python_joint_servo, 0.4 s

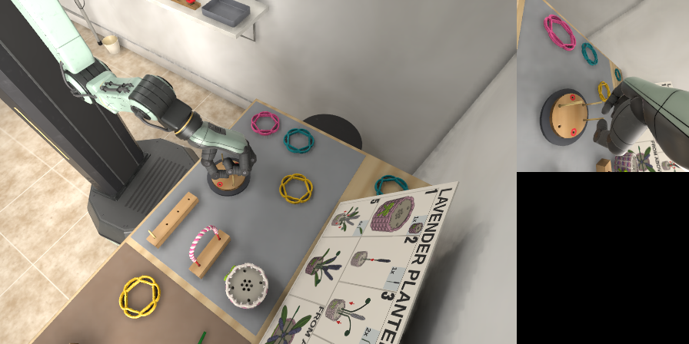R joints 16 1 119 14 -76 -57, 579 -96 62, 27 -37 -89, 82 57 1, 5, tips 22 39 129, 24 73 131, 8 52 87, -13 49 78. Torso joints 614. Camera 791 -397 700, -22 46 -86, 92 40 -2
arm.servo_j([0.272, 0.012, 2.070, 0.250, -1.329, -1.002])
arm.gripper.move(0.005)
arm.move_thumb(0.022, 0.039, 0.129)
arm.move_index(0.024, 0.073, 0.131)
arm.move_middle(0.008, 0.052, 0.087)
arm.move_ring(-0.013, 0.049, 0.078)
torso.move(0.614)

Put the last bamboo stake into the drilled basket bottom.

arm.servo_j([0.305, 0.042, 2.138, 0.268, -1.430, -1.004])
arm.move_thumb(0.022, 0.038, 0.129)
arm.move_index(0.024, 0.074, 0.130)
arm.move_middle(0.007, 0.052, 0.089)
arm.move_ring(-0.013, 0.048, 0.079)
